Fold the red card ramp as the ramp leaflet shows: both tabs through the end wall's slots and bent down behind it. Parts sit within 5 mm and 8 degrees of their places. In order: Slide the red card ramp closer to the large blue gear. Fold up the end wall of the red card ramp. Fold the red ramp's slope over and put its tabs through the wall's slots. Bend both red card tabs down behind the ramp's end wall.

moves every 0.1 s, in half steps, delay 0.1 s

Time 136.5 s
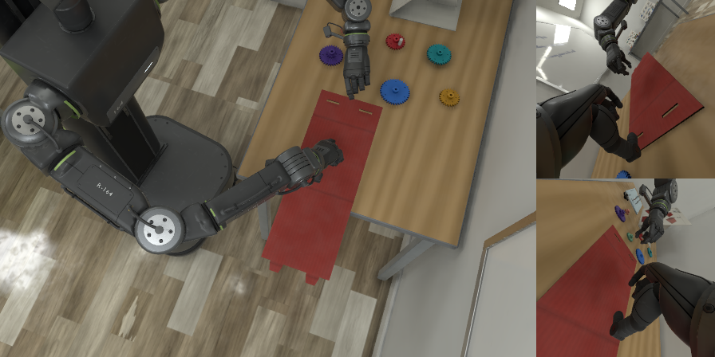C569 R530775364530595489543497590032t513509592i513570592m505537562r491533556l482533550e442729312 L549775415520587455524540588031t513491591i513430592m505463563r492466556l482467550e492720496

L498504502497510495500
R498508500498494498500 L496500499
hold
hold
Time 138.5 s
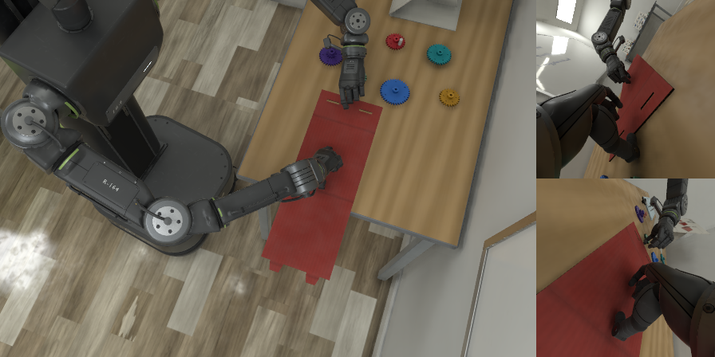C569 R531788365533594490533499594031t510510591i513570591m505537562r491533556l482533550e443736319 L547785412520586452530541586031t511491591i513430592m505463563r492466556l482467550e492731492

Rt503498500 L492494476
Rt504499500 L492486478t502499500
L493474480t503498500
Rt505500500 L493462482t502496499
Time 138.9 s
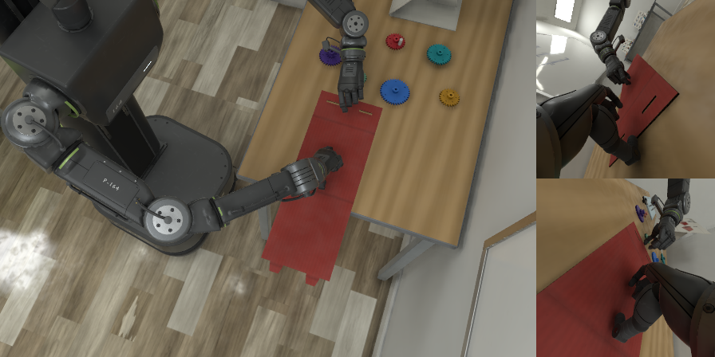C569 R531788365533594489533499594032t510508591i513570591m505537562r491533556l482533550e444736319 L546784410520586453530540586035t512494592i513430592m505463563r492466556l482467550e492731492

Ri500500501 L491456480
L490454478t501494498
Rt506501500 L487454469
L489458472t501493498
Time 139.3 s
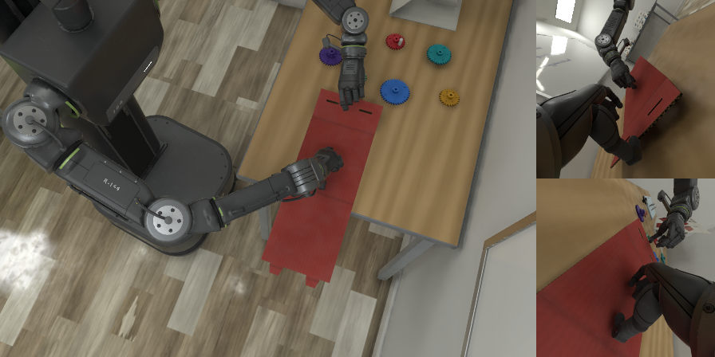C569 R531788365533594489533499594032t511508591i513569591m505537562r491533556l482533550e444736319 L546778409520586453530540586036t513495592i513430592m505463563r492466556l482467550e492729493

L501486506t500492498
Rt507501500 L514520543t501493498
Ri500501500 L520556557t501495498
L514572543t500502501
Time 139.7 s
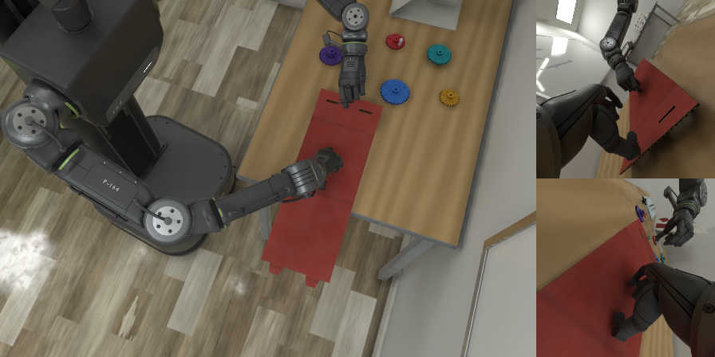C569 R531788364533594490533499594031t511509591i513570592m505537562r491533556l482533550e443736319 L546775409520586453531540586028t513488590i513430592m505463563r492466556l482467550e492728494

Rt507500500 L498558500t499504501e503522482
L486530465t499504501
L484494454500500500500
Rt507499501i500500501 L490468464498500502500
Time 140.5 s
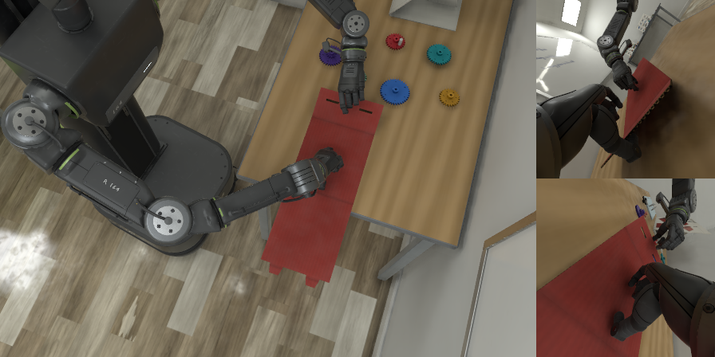C569 R532788364533594489533499594031t512509591i513569592m505537562r491533556l482533550e444736319 L545778406518584449530545584032t513492591i513430592m505463563r492466556l482467550e492730492

L478448441483500505500
L477460439485500505500e503524482
L479476439487500506500e502534476
Ri500502500 L480488445
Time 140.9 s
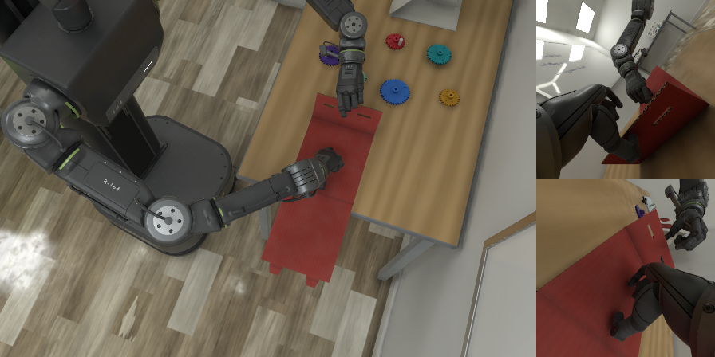C569 R532788364533594489533499594032t512509591i513569592m505537562r491533556l482533550e444736320 L542769396516579441528553580033t513492591i513430592m505463563r492466556l482467550e493731490

L487496469494500501500t499498500
L497498495t499498499
L509502528498500500500t499498499
Rt508500500 L517506550
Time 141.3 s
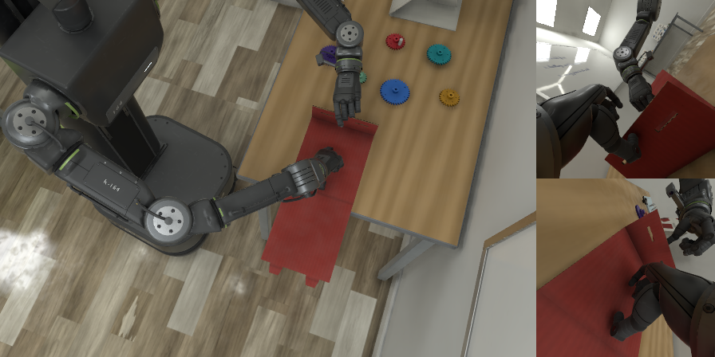C569 R532788364533594489533499594032t512509591i513571592m505537562r491533556l482533550e444736319 L540767390515577438527557577032t512492591i513430592m505463563r492466556l482467550e493735488

L523514563e485508515
Ri499500500 L522516565502500500500e485506515
L515502550513500496500
Ri500499500 L509482528524500492500
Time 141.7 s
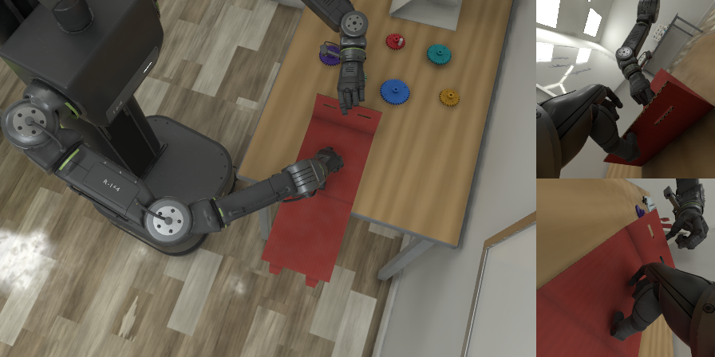C569 R532788364533594489533499594032t512509591i513571592m505537562r491533556l482533550e444736319 L543769400514577438527558577031t512490591i513430592m505463563r492466556l482467550e490735491

L504478511522500492500t501500500
hold
Rt508499500 L500496502t501501501
hold
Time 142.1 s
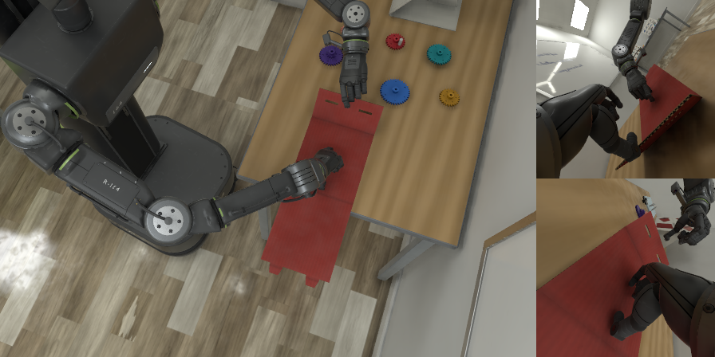C569 R532788364533594489533499594031t513509591i513570592m505537562r491533556l482533550e444736320 L545767403517583446529548583031t513490591i513430592m505463563r492466556l482467550e491731493

Rt507499500 Lt500501500
Rt507499500
R490502488506500499500 L493490497503498496500t500505505i500494506
R482484464511500496500 L485472491508498489500t500509511i500489513
R472470434517500495500t506498500 L469464482513496482500t500513512i501489512
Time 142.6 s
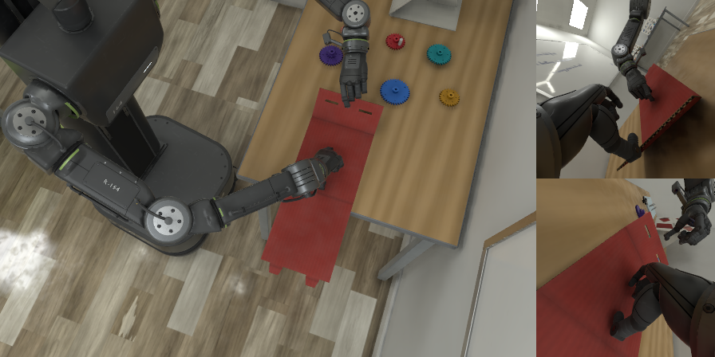C569 R531788364533594490533499594031t513509591i513570592m505537562r491533556l482533550e443736319 L545767404518583447529547583034t513492593i512428594m505463563r492466556l482467550e491730493

R462462408520500493500e444502429 L450468472516496479500t501510508i501494506
R457464392520500493500t496500500 L435484466516496479500t500506502i500497501
R456470386520500493500t494501500 L432502463514496480500
R457478382520500493500 L434518463514496480500
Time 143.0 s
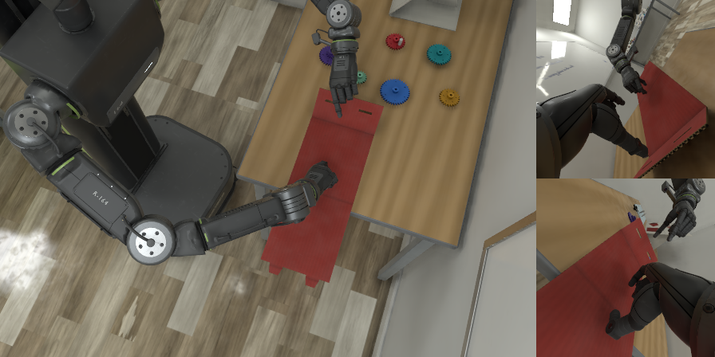C569 R526783351536593499533489594033t518508591i513570592m505537562r491533556l482533550e435737308 L538762400529585455532536588054t514506605i513416605m505463563r492466556l482467550e490725497

R457484380520500493500 L434528463514498480500t499500500
R457488380518500493500 L437538466514498480500
R455492382518500493500 L441544469514498478500
R456494386518500493500e462502477 L448552472514496478500
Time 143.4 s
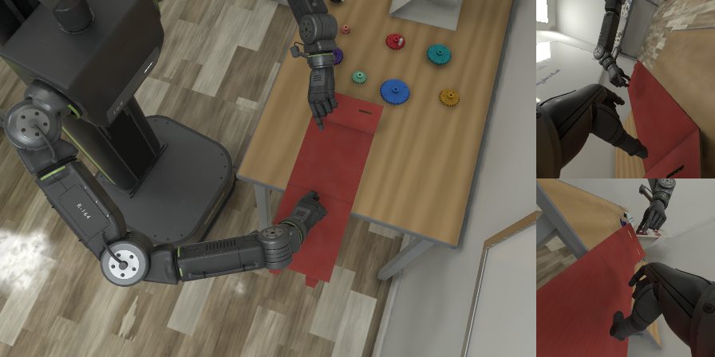C569 R520779331539591509532477592032t513509591i513570592m505537562r491533556l482533550e424739300 L528767394540584463533524591055t512507604i512415605m505463563r492466556l482467550e490723497

R459500391518500493500 L456554475514496478500
R465508404518500493500 L469552482516496479500
R470516423518500493500 L479546490516496479500
R479516449515500495500 L489534496513496482500
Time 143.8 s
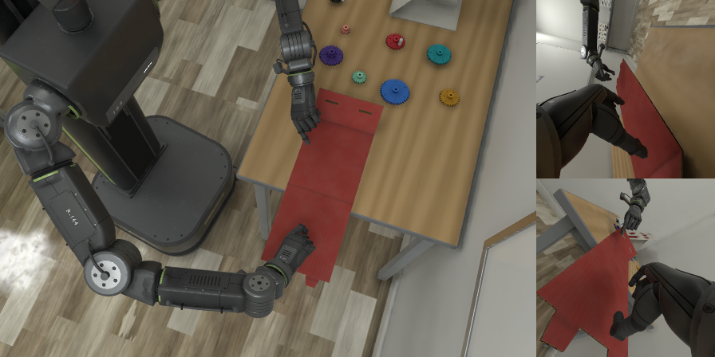C569 R513779312543588519531466589032t513509591i513570592m505537562r491533556l482533550e417740296 L521776390551581472534512593055t512506604i512415605m505463563r492466556l482467550e491728494

R488512475 L494518499
hold
hold
L498500500
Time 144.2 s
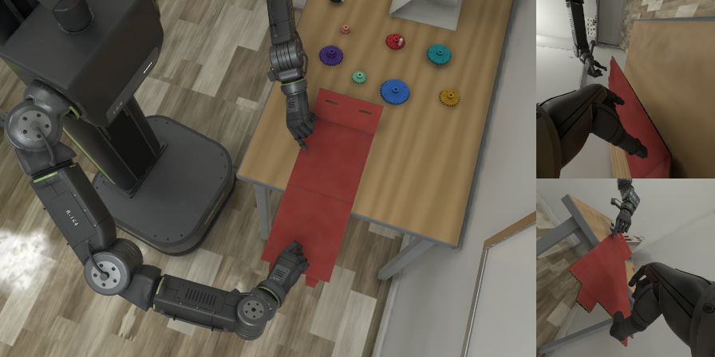C569 R511781306545586525530459586032t513509591i513570592m505537562r491533556l482533550e417741297 L520780390557579477532503595055t512506604i512415605m505463563r492466556l482467550e490732493

hold
hold
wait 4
R498532502 L496518499
R499560506 L494534499
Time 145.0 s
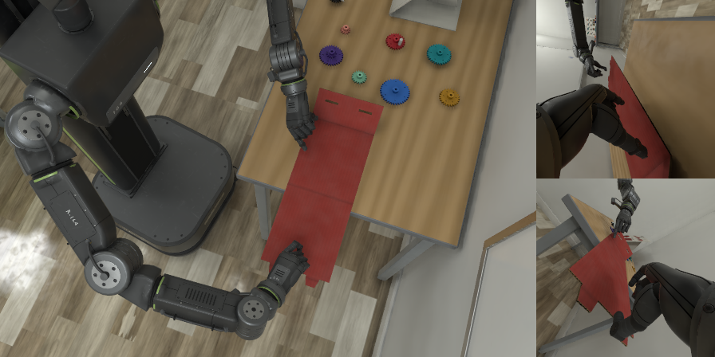C569 R511781306545586525530459586032t513509591i513570592m505537562r491533556l482533550e417741297 L520780389557579477532503595055t512506604i512415605m505463563r492466556l482467550e490732493

R505558527 L494538499
R514530547 L496528499
R514496545
R511470527500500500500
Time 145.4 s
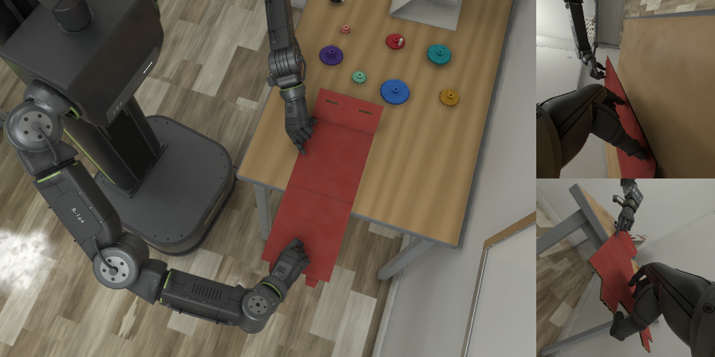C569 R512790311545586525530459586032t513509591i513570592m505537562r491533556l482533550e420745301 L519786389557579478532503595056t510507604i512415605m505463563r492466556l482467550e490735492

R508438514e496476479 Lt504499501
R508406514 L502506500t505499501
R508384524 Lt507499501
R510374536 Lt506498501i501501500
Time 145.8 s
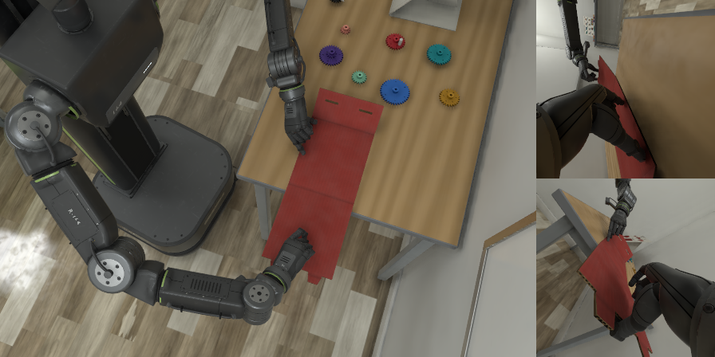C569 R514776314545586525530459586032t513508591i513570592m505537562r491533556l482533550e418740297 L519786389558579478532503595056t509508604i512415605m505463563r492466556l482467550e490735491

R515378550 Lt504491502i501508502m500500499r500500499l500500499
R519384563e517454487 Lt503483503i501517503m500500497r500500497l500500498
R525390574 Li502516503l501500498
R527398584 Lt505489503i502508502m500500497r500500498l501499498
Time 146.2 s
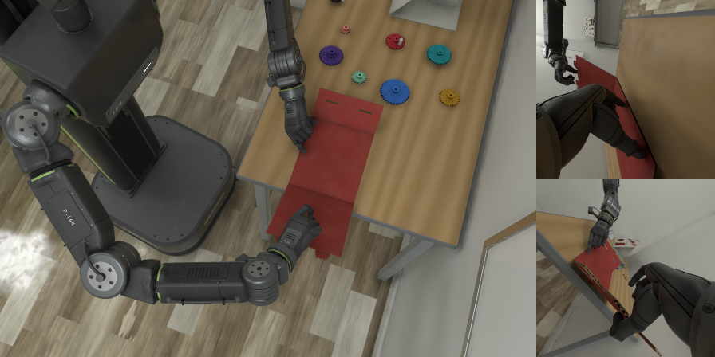C569 R517758322545586525530459586032t513508591i513570592m505537562r491533556l482533550e419735294 L519786389558579478532503595048t507503605i511422607m505463561r492466554l482467548e490735492

R531408595 L500506502t505497501i501501500m500500497r500500498l501499498
R535418606t499501499 Lt506501501i502498500r500500498l500500498
R538432615504500499500 Lm500500497r500500498l500500498
R540444621509500498500e558476537 Lt506502500i502496499r500499498
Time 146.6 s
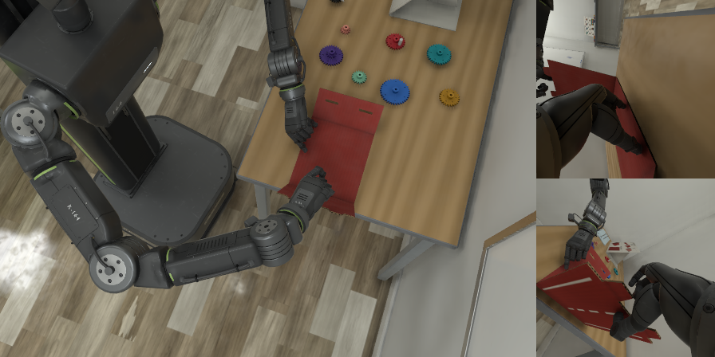C569 R522743339545586525530459586032t513509591i513570592m505537562r491533556l482533550e425728296 L519786389558579478532503595044t507499605i511423607m505463557r492466551l482466546e490735492

R540462625513500494500 Lt505503500i501496499m501500500r500499499
R540480623516500493500t500501500 Lt506504500m500500502r500500501l500500501
R538498621516500493500 Lt506504500i501495499
R537512617516500493500 Lm500500502r500500502l500501502
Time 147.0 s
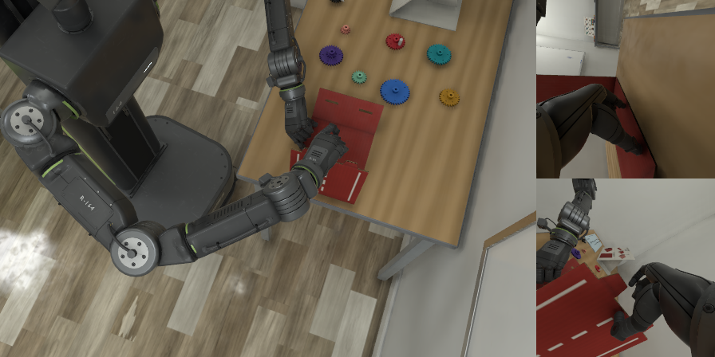C569 R530737363547582532529451583031t512509591i513570592m505537562r491533556l482533550e437727305 L519786389558579477532503595045t507501605i511423607m505463557r492466551l482466546e490735492

R535526606515500495500e541526563 Lt506501500i501497499
R533538598513500494500 Lt506500501i502499500r499500500
R529550587511500496500 Li501500500m500500499r500500499l500499499
R526562580t500499500 Lt506501501i501498500
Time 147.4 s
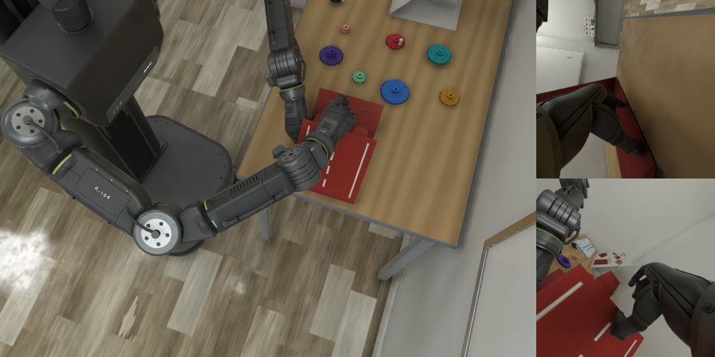C569 R537742380549578539527444579031t512510591i513570592m505537562r491533556l482533550e444732316 L519786389558579477532503595046t507501605i511422607m505463558r491466552l482467547e490735492

R522570569505502497500 Lt506502500i501497499
R518574558500502498500t501499500 L493504503t506501500l501500500
R511572537496500499500 L468492517498500500500t506500501i501499500
R505568519489500504500 L443476532494500499500
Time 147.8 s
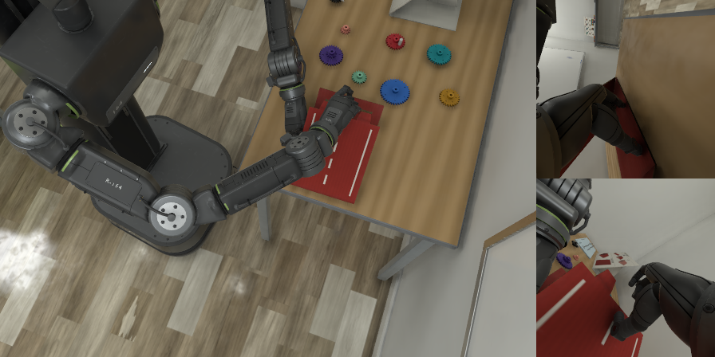C569 R540753391549577540527443578032t513509591i513570592m505537562r491533556l482533550e446737325 L519786389558579477532503595046t506501605i511422607m505463557r492466551l482466546e490735492

R497568504483500505500 L436454547487500506500t505501500i501498499
R493570493476500508500e505494507 L449436558481500513500t502505499i500494499m500500505r500501505l500501504
R489570482474500507500 L478428561482502519500
R489564472474500509500 L503426562483504523500r500500503l500501502
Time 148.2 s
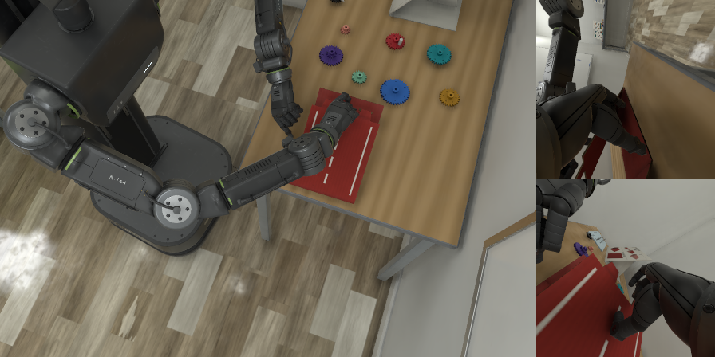C569 R540765391547583532528452583032t513509591i513570592m505537562r491533556l482533550e447739329 L510778397555579472532512594050t512504605i512420606m505464560r492466554l482467548e485729501

R486556465476502508500 L526428558485504524500l500500501
R483546458478500508500 L545436551486502520500
R481538452479500506500 L557446543487500518500
R478534445480500507500 L564456536487502518500
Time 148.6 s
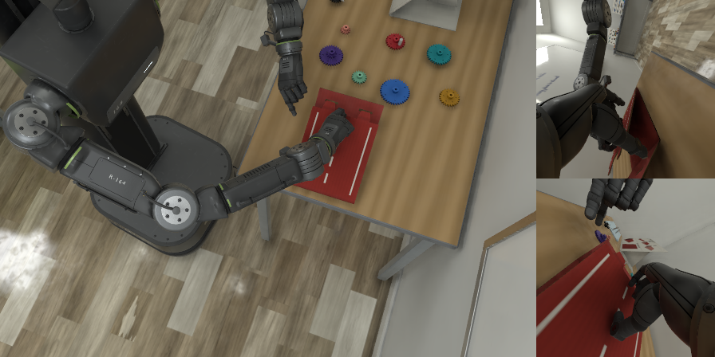C569 R538775385543588519530466589032t513509591i513570592m505537562r491533556l482533550e446738327 L514767407543583464532523592053t512506605i512417606m505463562r492466555l482467550e480714509

R474534432482500507500 L582468528486504522500
R469536417482500507500 L598480520483506525500
R467536406485500505500e471498450 L606496510481508525500
R465532404487500504500 L601508503481506523500
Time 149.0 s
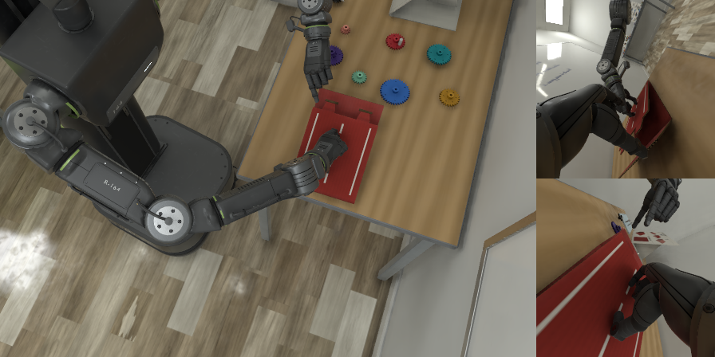C569 R534781372539591509532477592032t513509591i513570592m505537562r491533556l482533550e443738320 L529763412531584456530535589054t512506604i512417606m505463562r492466555l482467550e480713509

R468526411489500504500t500499501 L586518498482506521500
R470520423491500504500 L568526496485504517500e540548447
R479516447498500502500 L546528494486502512500e528540456
R489512472506500499500 L527526495489500506500e518532469
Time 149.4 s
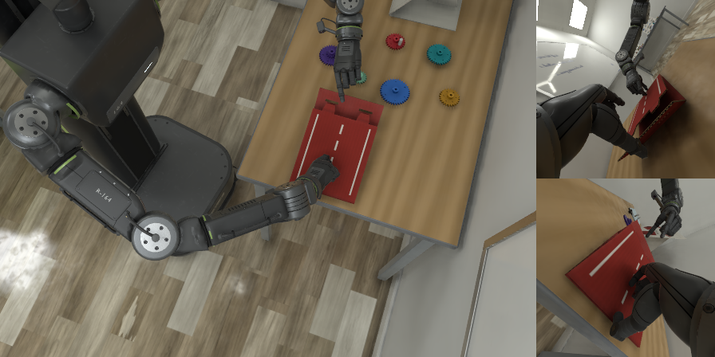C569 R529786357538593504532483593033t513508592i513571592m505537562r491533556l482533550e438738312 L543766411518582446529548583054t512506604i512417606m505463562r492466555l482467550e488723500

R494508489i500499500 L513518496e508524481
Rt500501499
hold
Ri501498500 L496500499
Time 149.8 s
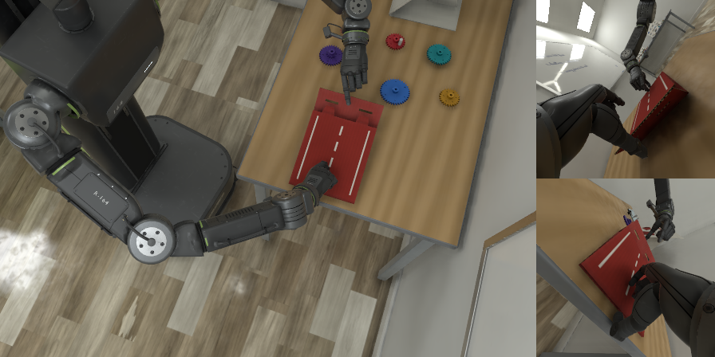C569 R528787355538592506532480593032t513509591i512571592m505537562r491533556l482533550e435739311 L546769411517580443528552581054t512506604i512417606m505463562r492466555l482467550e490727496

hold
hold
Ri500498500 L489504470
L480508443e508524479
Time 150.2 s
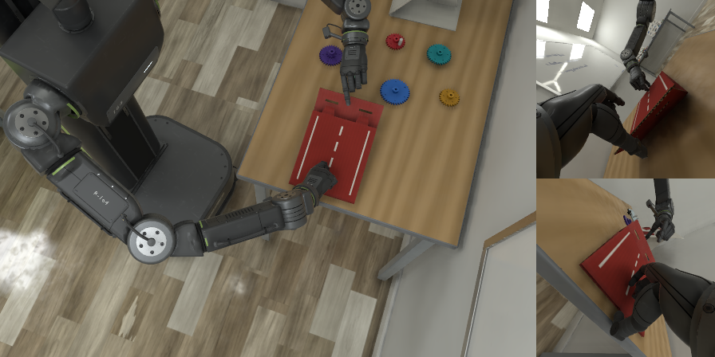C569 R528787355538592506532480593032t513509591i513570591m505537562r491533556l482533550e435739311 L545769410517580443528552581054t512506604i512417606m505463562r492466555l482467550e490727496

Ri500498500 L476500434506500499500e513520476
L478488443511500496500e513504482
L481480458
Ri500499501 L486480467
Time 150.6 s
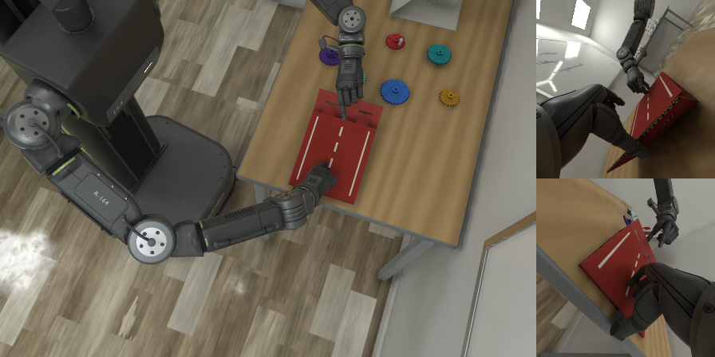C569 R528787355538592507532480593031t513509591i513569591m505537562r491533556l482533550e435739311 L542769401518582446528548583055t512508604i512417606m505463562r492466555l482467550e491729493

L489484473
Ri500500501 L490486478t501498501
L491490480t501496501
Ri500503502 L491492480t501493502
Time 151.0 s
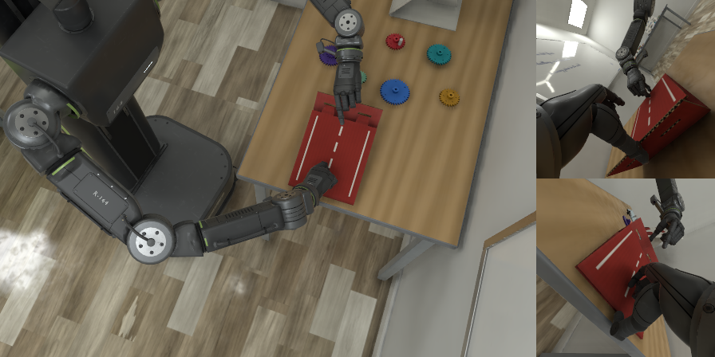C569 R528786355538592507532480593030t513509591i513567590m505537562r491533556l482533550e435739310 L541766397518583447528547584058t512511603i512417606m505463562r492466555l482467550e492728492

R498504502502500498500 L493494482t501494502
R498504502505500497500i500504502 L493494484t501494502
R498504502507500497500 L493494484
R498502502507498497500i499505503 L494496487t501496501
